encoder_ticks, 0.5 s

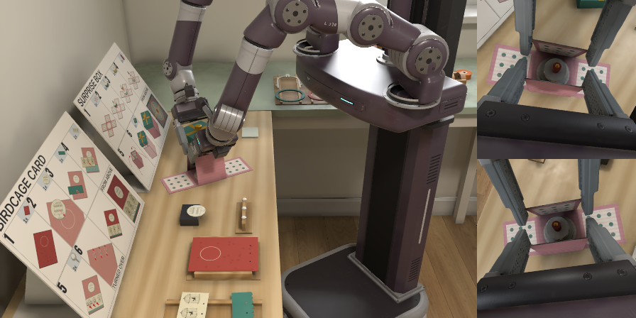R joints 14 50 16 95 60 47 25, 455 -145 882, 3 64 -76, 100 -4 1, 80. L joints -20 59 5 93 79 39 36, 458 -105 880, -3 -65 -76, -100 5 0, 80. Torso joints 743. Base. Camera 947 994 1592, -40 -75 -52, -88 48 -3
2212,2621,2234,3126,2729,2582,2329,80,1818,2720,2101,3111,2951,2492,2457,80,743,0,0,2048

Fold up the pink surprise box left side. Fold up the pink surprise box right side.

2237,2601,2222,3141,2629,2508,2395,76,1843,2692,2093,3148,2828,2426,2539,76,742,0,0,2048
